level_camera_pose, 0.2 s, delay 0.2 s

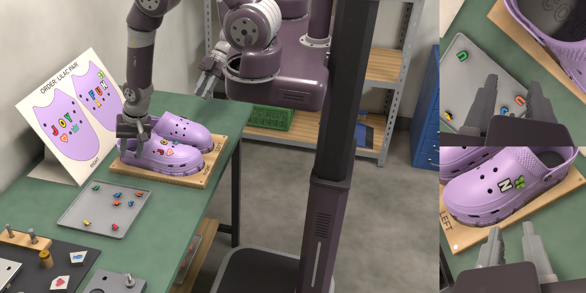R -73 761 1377, -47 71 -53, -79 -7 61, 24. L -271 782 1071, -22 97 9, 96 20 22, 35. Base. Camera 903, -1 58 81, 100 1 0
R482690594453571447421493561024 L432696518478597509596520522035 B500500500

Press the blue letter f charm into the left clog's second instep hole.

R481691594453571447421493561024 L424711505499600500594502534035
